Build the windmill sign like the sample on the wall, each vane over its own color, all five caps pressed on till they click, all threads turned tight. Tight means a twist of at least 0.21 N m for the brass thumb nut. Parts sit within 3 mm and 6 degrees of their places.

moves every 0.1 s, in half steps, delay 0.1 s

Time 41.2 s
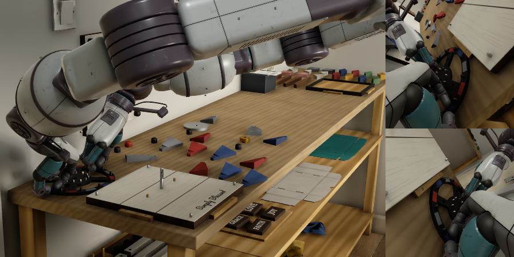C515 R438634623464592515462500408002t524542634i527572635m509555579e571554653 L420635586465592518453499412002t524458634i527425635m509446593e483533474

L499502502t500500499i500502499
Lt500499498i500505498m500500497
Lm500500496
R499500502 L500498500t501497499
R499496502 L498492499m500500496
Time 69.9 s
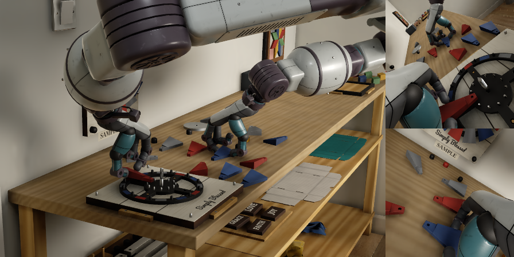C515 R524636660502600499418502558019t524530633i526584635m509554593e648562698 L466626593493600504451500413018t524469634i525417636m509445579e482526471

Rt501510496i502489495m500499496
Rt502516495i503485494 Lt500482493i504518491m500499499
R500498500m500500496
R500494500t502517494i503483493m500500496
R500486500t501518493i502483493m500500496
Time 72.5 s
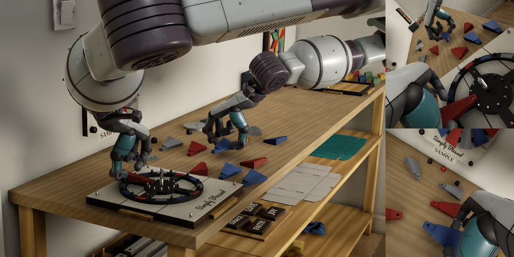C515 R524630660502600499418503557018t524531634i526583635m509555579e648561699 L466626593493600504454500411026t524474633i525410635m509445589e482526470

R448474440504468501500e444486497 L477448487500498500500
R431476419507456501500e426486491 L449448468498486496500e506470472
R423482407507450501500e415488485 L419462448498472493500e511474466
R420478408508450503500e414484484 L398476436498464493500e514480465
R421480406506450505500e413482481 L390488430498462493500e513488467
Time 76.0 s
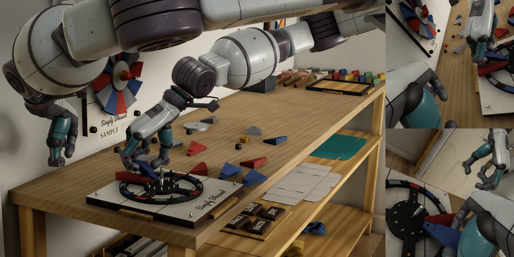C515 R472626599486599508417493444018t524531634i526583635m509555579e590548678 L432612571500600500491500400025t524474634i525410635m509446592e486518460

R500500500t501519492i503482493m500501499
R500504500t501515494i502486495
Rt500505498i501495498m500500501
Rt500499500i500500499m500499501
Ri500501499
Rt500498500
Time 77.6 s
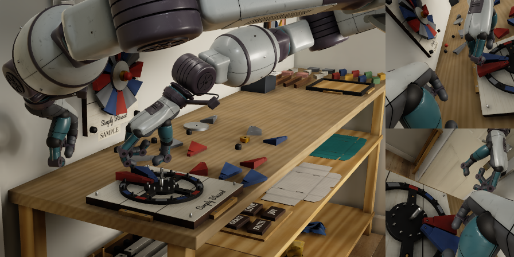C515 R473623600486599508417493444026t524526633i525590635m509554592e590547679 L432612572500600500491500400026t524474634i525410635m509446592e486518460

R534474574498526496500 L539518591502490501500
R544502600495534494500 L546522614503488500500
R550518612496538492500e574514545 L550524625503486500500e472510569
R550518615495538494500e574510542 L552524626503486500500e470506578
R550516612496538495500e575508537 L553520624504486501500e474506583
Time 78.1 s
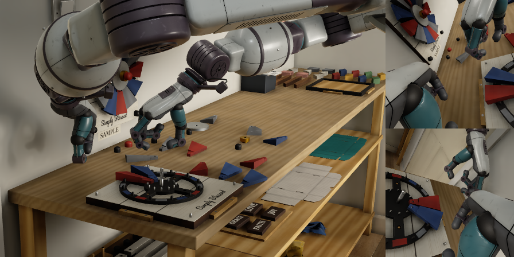C515 R481619619492599508407495465026t524526633i525590635m509554593e603546689 L441617594500600501500501400028t524476634i525408635m509446592e481522471

R550520612496540495500e576512533 L553524622504486501500e476510587
R550516612496540495500e574510529 L554524623503486502500
R550518612494538495500e572508528 L553524624503486502500
R552518613494538495500e572506525 L551522623504486501500
R552518613495538496500e567506521 L549524616504486501500
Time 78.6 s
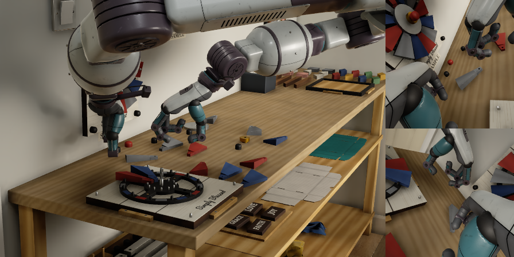C515 R494623647498600505400498498026t524526633i525590635m509554593e622548698 L455623625500600504512504401028t524476634i525408635m509446592e475524495

R550516609495538496500e565504517 L541518597503488502500
R547516602495536496500e559504515 L529516570503492502500
R538512585497530498500e547500511 L515508537
R528510562498522499500 L506504512502498501500
R514504531498512499500
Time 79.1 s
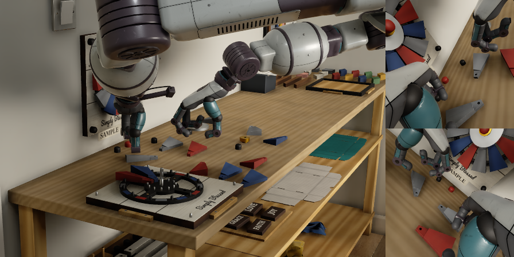C515 R506627673502600500405502530026t524526633i525590635m509554593e638549702 L464627647499600506520506402028t524476634i525408635m509446592e474530513

hold
hold
hold
R492504484 L499518502500502500500
R486510469502498501500 L500534503500506500500
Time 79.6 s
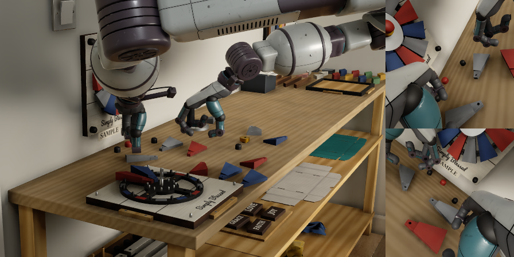C515 R508628677503600499406503535026t524526633i525590635m509554593e640549703 L464627647498600506521506402028t524476634i525408635m509446592e474530513

R484522462 L500544503
R486528472 L496534502
R493534482500498500500 L499522502
R499534492
R500520497 L503500500500502500500
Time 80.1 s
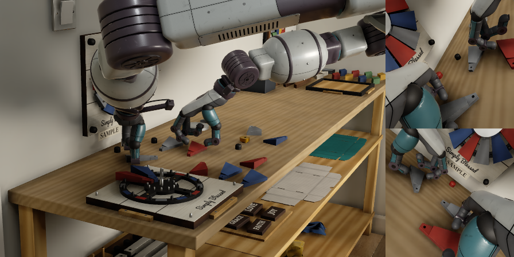C515 R505633670502600500406502533026t524526633i525590635m509554593e636554700 L463635648499600506518506402028t524476634i525408635m509446592e475534515

hold
R500502500
hold
Rt500503500i500497500 Lt500496500i500503500
Rt500505500i500495500 Lt500495500i500505500
Lt500495500
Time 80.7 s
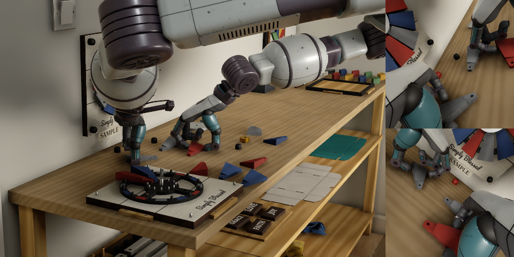C515 R505636670502600500406502533025t524527633i525590635m509554593e636555699 L464635648499600506518506402027t524475634i525409635m509446592e475534515

Rt500503500i500496500 Lt500496500i501505500
Rt500502500i500496500 Li501505500
Rt500499500i500498500 Li501505500
Rt501506497i501492497m500500497 Lt500502500i500501500
Rt501513495i502487494m500499496 Lt501496498i501506498m500500498
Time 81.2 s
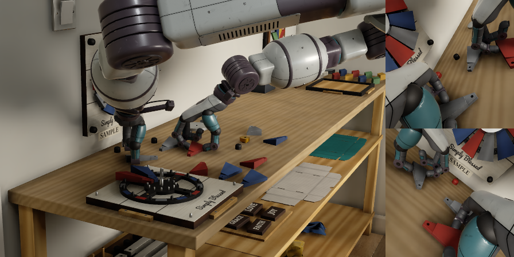C515 R505636670502600500406502533019t524530633i525585635m509554593e636555699 L464635648499600506518506402019t524470634i526416635m509446592e475534515

Rt502516495i503486494 Lt501488496i501511495m500500496
Rt502518494i503483493m500500496 Lt502483494i503515493
R500498500t501514495i502487495m500500496e498492503 L499496502m500500496
R500492500i502486495m500500496 L499490502t501482493i503518492m500500496
R500480500t501513495i502487495m500500496 L500480500t501482493m500500496
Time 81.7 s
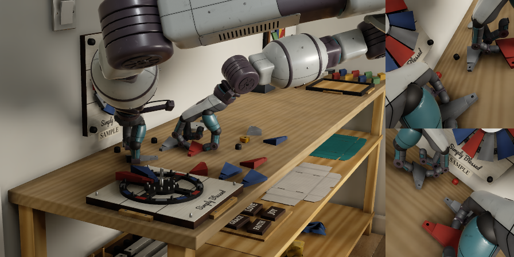C515 R505636670502600500406502533018t524531634i526584635m509554586e636555699 L464635648499600506518506402018t525470634i526416635m509446588e475534515

R500470500t500509497i501491497m500500496 L501470498m500500496
R500470500t500508497i501492497m500500496 L500472500m500500496
Rm500500497 L500484500
Rm500501498 L500498500m500500497
hold
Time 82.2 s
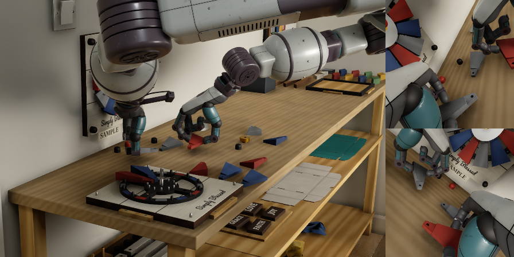C515 R505630670502600500406502533018t524531634i525584635m509554580e636552701 L464630648499600506518506402018t525469634i525416635m509446582e475531514

Rm500502499 Lm500499498
R500498500
hold
R500498500
hold
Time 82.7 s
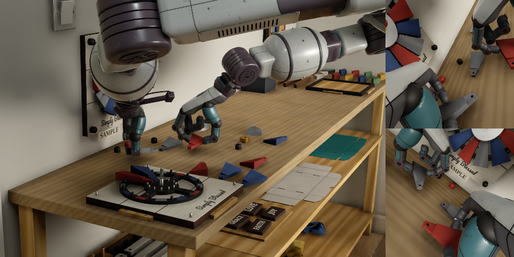C515 R505630670502600500406502533019t524531634i525584635m509556579e636552701 L464630648499600506518506402019t525469634i525416635m509445579e475531514

hold
L505496486497514500500
L514490473496530502500
L518484461498542503500
L523488454498548503500
L522486452496554505500
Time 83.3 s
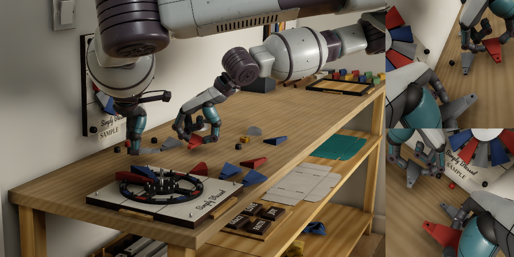C515 R505630670502600500406502533019t524531634i525584635m509556579e636552701 L466628643498600504500504400019t525469634i525416635m509445579e474528511

L527482445494562505500e508526461
L531480440495568506500e509528462
L532482436496572505500e507518468
L532478436498572506500e503502477
L533480434498572506500e502498481
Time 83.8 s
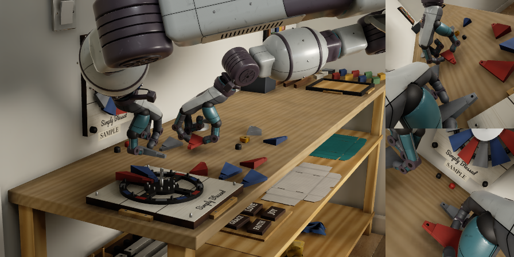C515 R505630670502600500406502533019t524531634i525584635m509556579e636552701 L472624629494600504449500414019t525469634i525416635m509445579e476531502

L532480436498572506500e501494483
L530480435498570506500e500492487
L530482435499570507500e499490484
R500498500 L530482435501570506500e499488484
L527494442501562506500e500492490
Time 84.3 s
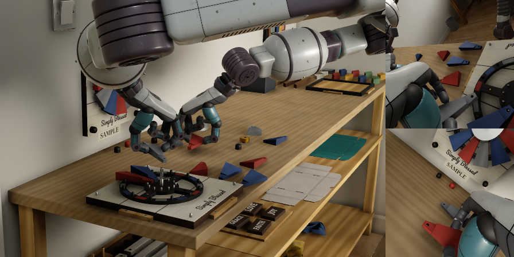C515 R505630670502600500406502533019t524531634i525584635m509556579e636552701 L480618613490599510409495460019t525469634i525416635m509445579e476530496

L519518459499544504500
L510532477499526502500
L505526491
hold
hold
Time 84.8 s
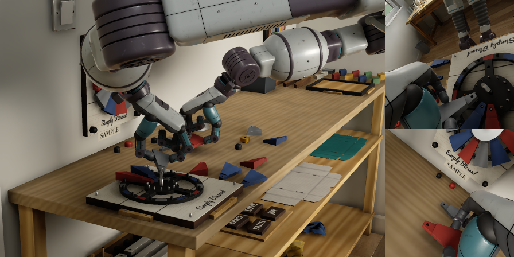C515 R505631670502600500406502533019t524531634i525584635m509556579e636552701 L484622604491599514401492493019t525469634i525416635m509445579e476530495

L501500498
hold
hold
L501504498499504502500
L503510500499508502500
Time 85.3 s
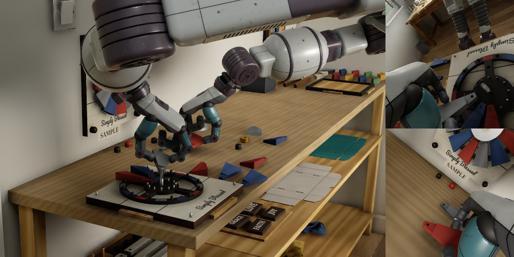C515 R505630670502600500406502533019t524531634i525584635m509556579e636552701 L484622604491599514401492492019t525469634i525416635m509445579e476530495

L503512500
L502508501
L500504500
hold
hold
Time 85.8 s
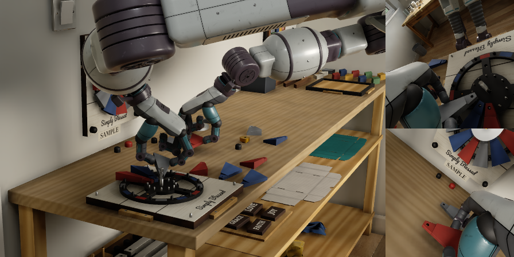C515 R505630670502600500406502533019t524531634i525584635m509556579e636552701 L485624604491599514400492496019t525469634i525416635m509445579e476531496

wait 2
L499500502
L499502502
L499506502
L500508500
L500506500
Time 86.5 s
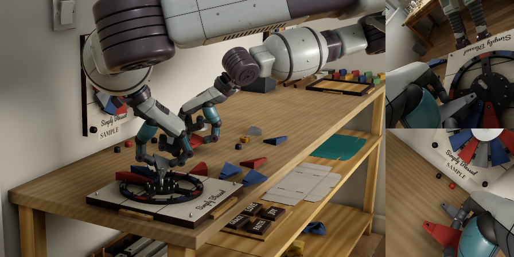C515 R505630670502600500406502533019t524531634i525584635m509556579e636552701 L484624604491599514400492496019t525469634i525416635m509445579e476532496

hold
hold
L500502500
L500504500t500486495i503514494
L500504500t500495498i501505498
Lt500501500i500499500
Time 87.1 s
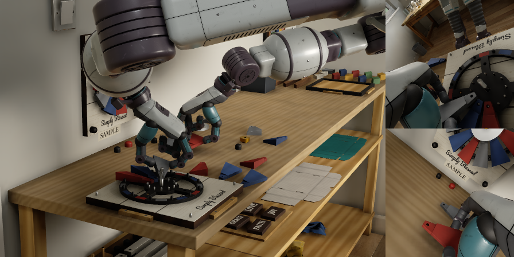C515 R505630670502600500406502533019t524531634i525584635m509556579e636552701 L484625604491599514400492496019t525469634i526416635m509445579e476532497

hold
Lt500502500
Lt500502500i499498500
Lt500504500i499495500m500501505
Li499494500m500500507
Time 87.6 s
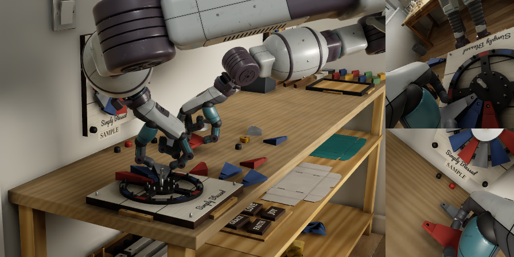C515 R505630670502600500406502533019t524531634i525584635m509556579e636552701 L484625604491599514400492496021t524471634i525415636m509445579e476532497

Lm500500507
Lm500500508
R499498494 L500498500m500500506
R496494472502502501500 L500482500m500500505
R493488444504504501500 L498464499t500498499i501502499
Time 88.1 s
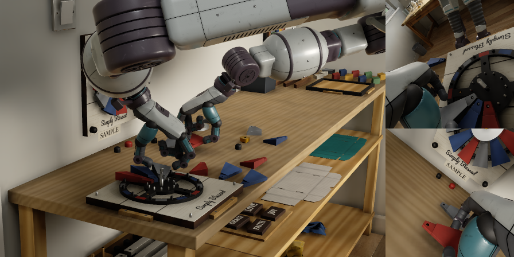C515 R505630670502600500406502533019t524531634i525584635m509556579e636552701 L484625604491599514400492496027t524474634i525409636m509446591e476532496

R489482410509506502500t501509496e459516481 L486448492498490499500t500497499i501503499m500500501e496472482
R484476387510506503500e442518473 L469446481497478498500t500498500i500502500
R481472374510508503500t501511496i502490497e431522465 L444460464494460495500t500498500i500501500
R481472374510508503500t501512495i502488496e423526458 L424480451493448492500t499500500
R481474374512508501500t501514495i502486495e415526452 L412492444493440489500
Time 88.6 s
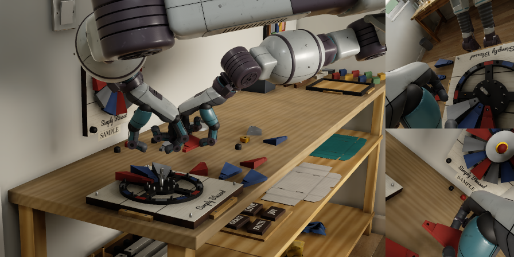C515 R502625648500600506407498538019t525531634i526584635m509556579e626557695 L479614601490599510402492482023t525472633i525412635m509446593e476526490

R481474374512508501500t501516494i502485494e412524444 L409494445493438489500t500501500
R481472371513508503500t502518493i503483493e406520435 L412492447495438491500
R482474373512508501500t501518493e404518428 L418492449497442490500
R484482374512508501500t501519492i503482492e406520422 L433494456499452492500
R484492387512506501500e414520421 L449494468499466494500
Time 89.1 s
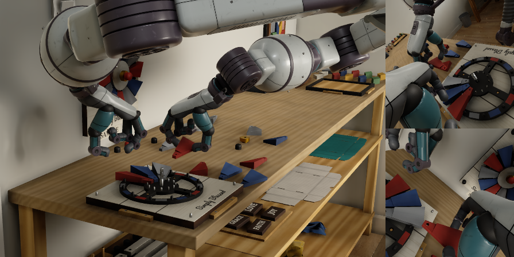C515 R498618616498599515411491544019t525531634i526584636m509556579e604563680 L457613587497600501424498434023t524472633i525412635m509446593e480523476

R487516425509504502500e445520440 L474498485500482497500
R492538468e478520466
R498534496t502517493i503484493
R500514503500500500500t501513495i502487495m500500499
Rt500509496i501491497
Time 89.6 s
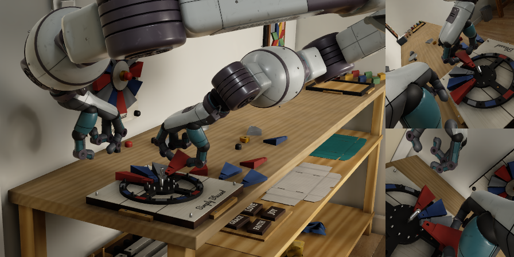C515 R495622600498598521412488546019t524531634i525584636m509556579e592568668 L450612582501600500436500423024t524472633i525412635m509446593e481523472

hold
hold
hold
R500502503
hold
